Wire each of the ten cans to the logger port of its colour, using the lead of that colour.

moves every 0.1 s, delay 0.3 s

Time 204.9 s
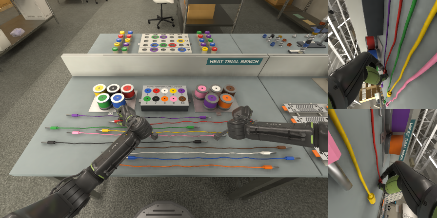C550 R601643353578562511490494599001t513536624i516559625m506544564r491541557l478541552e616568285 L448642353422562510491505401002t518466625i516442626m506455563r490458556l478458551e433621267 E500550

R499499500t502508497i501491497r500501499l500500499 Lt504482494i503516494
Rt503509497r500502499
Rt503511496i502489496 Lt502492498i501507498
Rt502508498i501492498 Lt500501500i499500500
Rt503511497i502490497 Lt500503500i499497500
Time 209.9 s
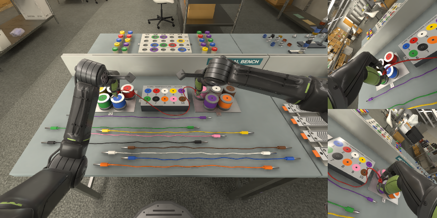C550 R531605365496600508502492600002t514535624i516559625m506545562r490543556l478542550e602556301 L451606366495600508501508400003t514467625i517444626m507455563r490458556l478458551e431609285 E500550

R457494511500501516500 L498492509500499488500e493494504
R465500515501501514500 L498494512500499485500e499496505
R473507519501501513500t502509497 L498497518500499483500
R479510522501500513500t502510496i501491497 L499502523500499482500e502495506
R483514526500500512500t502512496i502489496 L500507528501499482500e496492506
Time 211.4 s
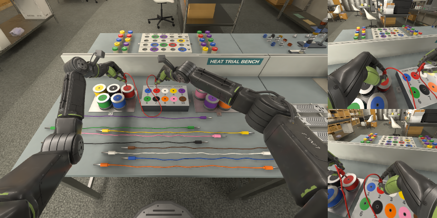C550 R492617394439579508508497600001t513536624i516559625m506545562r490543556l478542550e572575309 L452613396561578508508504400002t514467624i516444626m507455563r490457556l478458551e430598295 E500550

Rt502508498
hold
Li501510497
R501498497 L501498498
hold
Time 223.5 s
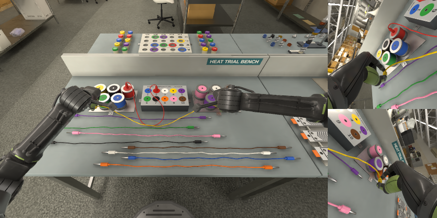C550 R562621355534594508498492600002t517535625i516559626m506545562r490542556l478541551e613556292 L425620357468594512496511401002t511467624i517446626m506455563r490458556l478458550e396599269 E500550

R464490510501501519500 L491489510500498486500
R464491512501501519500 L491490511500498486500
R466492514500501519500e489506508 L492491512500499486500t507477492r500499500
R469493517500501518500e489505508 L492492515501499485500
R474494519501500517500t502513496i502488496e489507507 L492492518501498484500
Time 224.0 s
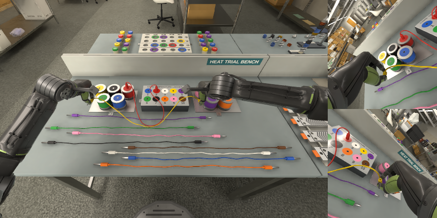C550 R538616362496600508502492600002t515535625i516559626m506545562r490543556l478542551e607559297 L420614363497599511503512401002t511467624i517446626m506455563r490458556l478458550e393597269 E500550

R479496521501500516500 L492492522500498483500
R483496524500501515500 L493494526500498482500
R487498527500501514500t502515495i502486495 L493496530500497481500
R490498530501501514500t502518494i502484494 L494498533500497482500
R491499530501501514500t503520493i503482493 L495499534501498483500
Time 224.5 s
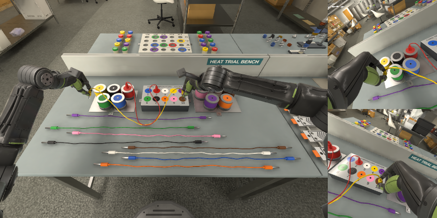C550 R522613373465593508506494600002t514535625i516559626m506545562r490543556l478542551e600563301 L417610374526596512510510401002t511467625i517446626m506455563r490457556l478458550e397595275 E500550

R492500529501501513500t503521492i503480492 L496501533501498484500
R495504525501500510500t504523491i504478491 L497504528501498487500
R498508520500500507500 L499508521500498491500
R499507512500501504500 L500508511500499496500
Rt504516494i503484494e494500503 L500503503
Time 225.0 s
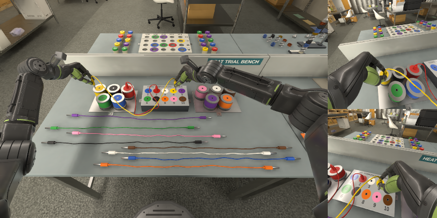C550 R515613387444583508508496600001t513536625i516558626m506545562r490543556l478542551e594567304 L415610390554583513516506401002t511467625i517446626m506455563r490457556l478458550e404590287 E500550

R501499498501500500500t504511497i502489497
Ri502489496
hold
Rt502512496
hold
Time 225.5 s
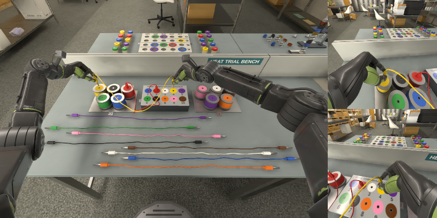C550 R514616393439579508509496600001t514535625i516559626m506545562r490543556l478542551e590568305 L414612396560578514517505402002t511467625i517446626m506455563r490457556l478458550e408586293 E500550

R501500499 L502498499
L503498498
R501499498 L502498498
hold
hold
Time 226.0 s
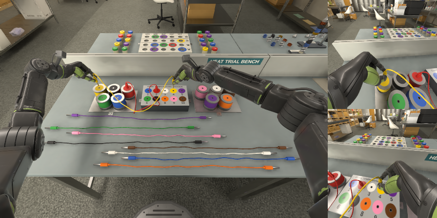C550 R514616394439579508509496600002t513535625i516558626m506545562r490543556l478542551e589568305 L415612397560579514518505402002t511467625i517446626m506455563r490457556l478458550e408586293 E500550

R502502498498500501500 L500500499496500499500
R503505498496500502500 L499501500492500498500
R503507499 L500503500493500498500
R502507499 L501504499
R501505498 L501504498
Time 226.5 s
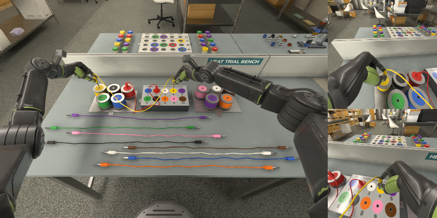C550 R514617393438578507509498600002t513535625i516558626m506545562r490543556l478542551e590568305 L414613397561578511518500402002t511467625i517446626m506455563r490457556l478458550e409585294 E500550

R500503498500500500500 L501503498t507476492
R500503498 L501504498
R500504498 L501504498
Rt504513497i501490497
R501500499
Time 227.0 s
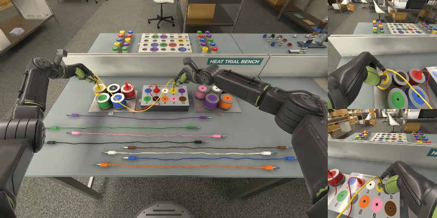C550 R515621393438578505509500600002t513535625i516558626m506545562r490543556l478542551e589570305 L414616397562578508517496402002t511467625i517446626m506455563r490457556l478458550e410582297 E500550

hold
hold
hold
Rt502511496i501488496
hold
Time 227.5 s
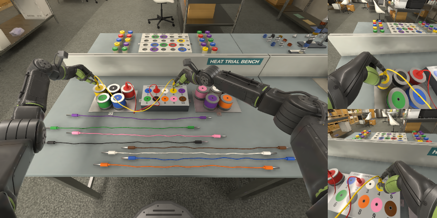C550 R515622393438578505509500600001t514536625i516559626m506545562r490543556l478542551e588571305 L414617396562578508518496402002t511467625i517446626m506455563r490457556l478458550e410582296 E500550

R500498498
hold
R501498498
hold
hold
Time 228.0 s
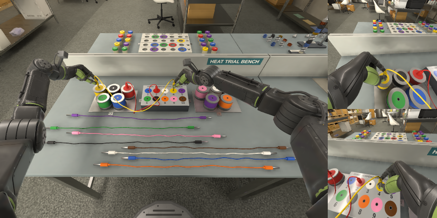C550 R515621393438578505509500600002t514535625i516559626m506545562r490543556l478542551e588571305 L414617396562578508518496402002t511467625i517446626m506455563r490457556l478458550e410582296 E500550

hold
R501503498t503515495i503486495 L502502498t509470488i505528486
R501507498t503516495i503485495 L502507498t509469487i505530485
R500510498 L502510498t509469486
R501512498t502517494i501484494 L501510498t508468486i506529484
Rt502520493i502481493 L501509498
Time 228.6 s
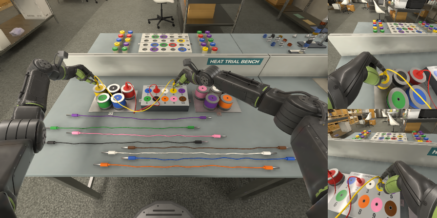C550 R515622393438578505509500600001t514535625i516559626m506545562r490543556l478542551e588571305 L414618396562578508518496402002t512467625i517446626m506455563r490457556l478458550e410583296 E500550

R501506499t503523491i504478491
R501505498t503526489i505476489
Rt503528488i505473488
Rt502523491i504478491 Lt506476491i504523490
R500501498t501508498i501493498 L501501498t502492498i501508497
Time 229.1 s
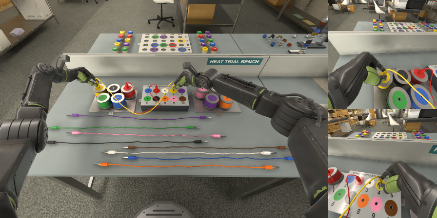C550 R515625394437577506509500600001t515536625i516558626m506545562r490543556l478542551e587573306 L414620397562578508518497402002t512467624i517446626m506455563r490457556l478458550e411583297 E500550

R500497498t500499500i499501500 L501498498t500501500i500499500
R500495498t500496500i497503500 L501496498t500503500i500497500
R500493498t500495500i498504500 L502493498t501504500i500495500
R496489499t501489500i498510499m500499505r500500503l501498503 L505489498t503510499i499486499m500502503r500502503l500502504
R491486499t501492500i500508499m500499504r500499503l501497504 L510486498t503508499m500503505r500501503l500501503
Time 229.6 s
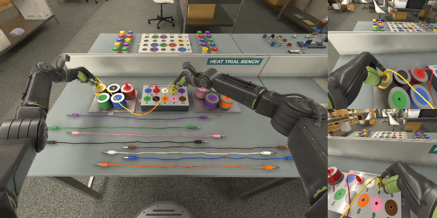C550 R514624393438578505509500600002t514535625i517560626m506545562r490543556l478542551e587573305 L414620397562578508518496402004t511469625i516445626m506455563r490457556l478458550e411582297 E500550

R485489496t501496500i500504500m500499507r500498507l500499503e493493504 L516488496t502502500i499492500m500500506r500502506l501502505
R482494493m500500503r500499503l500500502 L520493493i499499500m500500506r500501504l501501503
R483497491i500499500m500500502r500500502l500500502 L520497490t501497500m500499506
R486501491m500500502r500500502 L516500489m500500505r500500502l500500502
R493506494r500500503l500500502 L509505493m500500502r500500502
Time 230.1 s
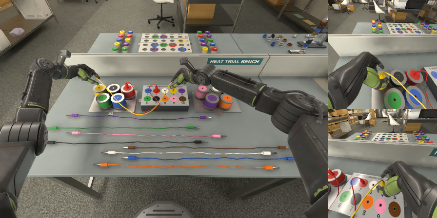C550 R511620393438578505509500600016t515525625i515569625m506544567r490541560l478540554e586570306 L418615396562578508518496402019t514478624i516431625m506457567r490459560l478460554e410585295 E500550

R498511497m500500503 L504510497m500500502r500500502l500500502
R500515498m500500504r500500502l500500502 L502514499r500500502
R501519498 L501518499l501500502
R502521498m499500505r500499502l501500501 L500521498
R503525497m499501505l501500501 L500523497r500501501
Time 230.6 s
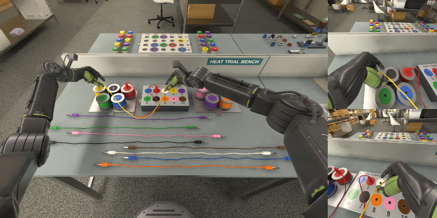C550 R504623390437578506509500600016t515525625i515569626m507543571r490541564l478540557e584573307 L425618393562578508517496402016t515475624i515432625m506457573r490459564l478461558e411592291 E500550

R502528496 L501524497r500501501
R501521498m500502504l500499501 L501519498m499499503
R501521497r499500501
Rm500503504 L501519498
Rm501503504 Lm500498502
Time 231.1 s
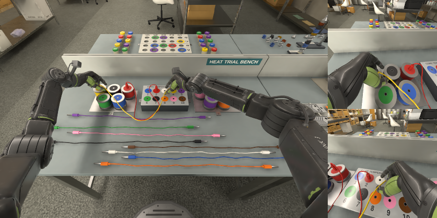C549 R504627392438578508509497600015t515525625i515569626m505542574r490540566l479540559e582576308 L424623394561578510518499402016t515475624i515432625m506457573r490460566l479461560e412593293 E500550

hold
R501518498 L501516498
R503505498495500498500m500502503e503493501 L498504498496501502500m501499503
R506489497496500493500r501500500e508481503 L495490497496501506500
R510478493498500489500 L490480494497501510500
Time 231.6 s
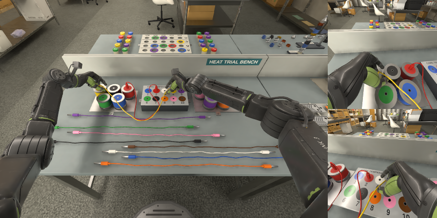C549 R504627392439579508509496600016t515525625i515569626m506543575r490540567l478539560e582576309 L424623395560579511518500402016t515475624i515432625m505456573r490460567l479461560e411594293 E500550

R511474487499499485500m500501501 L485475487499501514500
R508478481500498484500m500500499r500500499 L485479480500502516500m500500499
R508488479500499483500m500500498 L484488478500502517500
R508497480500499483500m500499498 L483497478500502518500
R507500482500499484500 L482501478500502518500
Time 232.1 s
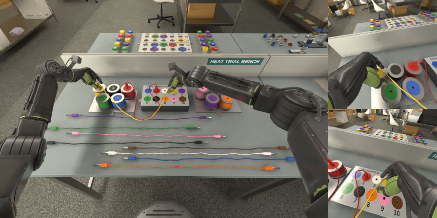C550 R509620386456590505507497600016t515525625i515569626m506545577r491540567l478539560e586565307 L420616388544590506516499401016t515475624i515432625m507456576r490460566l479461560e405592286 E500550

R507503481500498484500m500499499 L483504477499502518500
R507503480500498483500m500499499 L483504477500502518500
R507505479501499482500e492490505 L484504477500502518500e483498481
R507505479501499483500 L484505477500502519500
R507505480500499483500 L483506477500502519500
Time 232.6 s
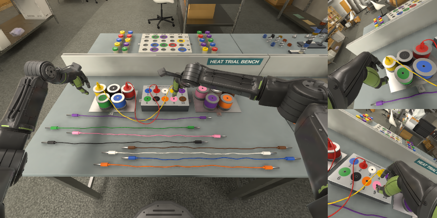C550 R514620376486599506503495600016t515525625i515568626m506544575r490540566l478539560e586560309 L409617377512599505511504401016t515475624i515432625m507456575r490460566l479461560e396593277 E500550

R507506481500499483500 L484507477499502518500
R507507480500499483500 L484508478499502517500
R507508480500499482500 L485509479500502517500
R507509480500499482500 L486510480500502517500
R507510479501498482500e481499505 L486511480499502517500
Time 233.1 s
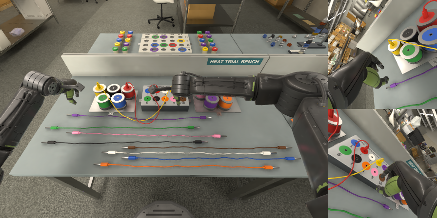C550 R519623366515599507500493600016t515525625i515568626m506544574r490540566l478539560e582557311 L399620366481598505506506400016t515475624i515432625m507456575r490460566l479461560e389592268 E500550

R508511479501498481500 L486511480500502517500
R507511480500499481500 L486512480500502518500
R507511480500499482500 L486513480500502518500
R508512480501499482500 L486515479500502517500
R508514480501499483500 L485515479500502517500
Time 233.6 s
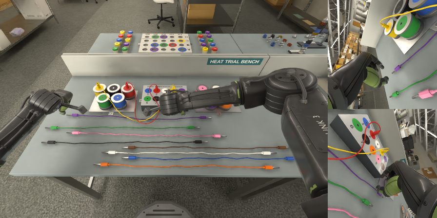C550 R524628355550586510493492599016t515525625i515568626m506544574r490540566l478539560e571558314 L389627354448585506500507400016t515475624i515432625m507456575r490460566l479461560e383590256 E500550

R507514481500499484500 L486515481499502515500
R507514483500499488500e484511499 L488514483499501512500
R506513486500500492500e487508499 L490513486500501508500
R504508492e493506499 L494508492
R502502497500500499500 L498502497500500501500
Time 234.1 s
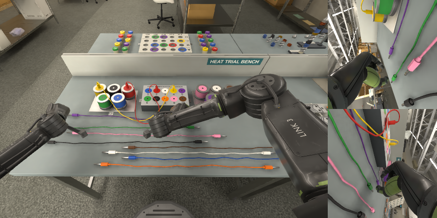C550 R529635345574566512489494599016t515525625i515568626m506544574r490540566l478539560e561564314 L380634344425566508494505400016t515475624i515432625m507456575r490460566l479461560e381590248 E500550

L501498499
hold
hold
hold
hold
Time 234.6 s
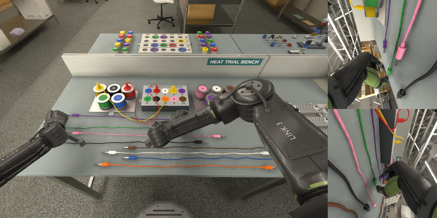C550 R530638342577562512489494599016t515525625i515568626m506544574r490540566l478539560e560565314 L377638342422562509493505400016t515475624i515432625m507456575r490460566l479461560e381590246 E500550

R501500500 L500499500
hold
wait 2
R501505499t500506500i500495500 L502505500t500496500i500505500
R502511500 L502510500500501501500
R502512500t500506500i500494500 L502511500i500505500
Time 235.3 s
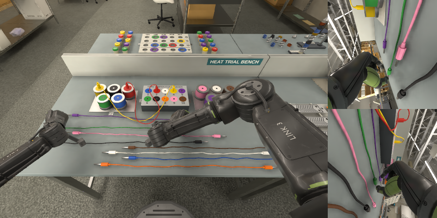C550 R530638343577562512489494599016t515525625i515568626m506544574r490540566l478539560e560565314 L377638342422562509493505400016t515475624i515432625m507456575r490460566l479461560e381590246 E500550

R502509499t500505500i500494500 L502508499t500497500i501505500
R501505499500500500500t500505500i501494500 L501504499t500497500i501505500
Rt501505500i501494500 Lt500497500i500505500
Rt502502499i500498499 Lt501497500i500505500
Rt502510497i501490497m500500499r500500499l500500499 Lt501496500i500505500
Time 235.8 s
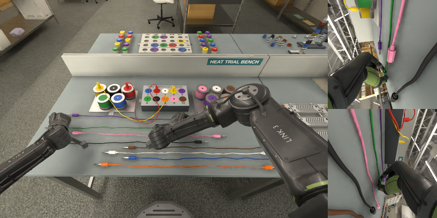C550 R531643343578562512489494599004t513533625i516560626m506543574r490540566l478539560e559569313 L377643342422561509492505400007t514470624i516440626m507456575r490460566l479461560e382593247 E500550

Rt504517494i503483493m500500497r500500497l501500497 Lt502497500i501504499m500500499
Rt504522492i504478491 Lt502489497i502511496m500500497r500500498l500500498
Rm500500497r500500497l501501497 Lt503481494i503518492r500500497
Rt504522492m500500497r500500497l501501497 Lt504479492i504520491m500500497r500500497l501500497
R501498499m500500497 L501498499t503480493i503519492m500500497r500500497
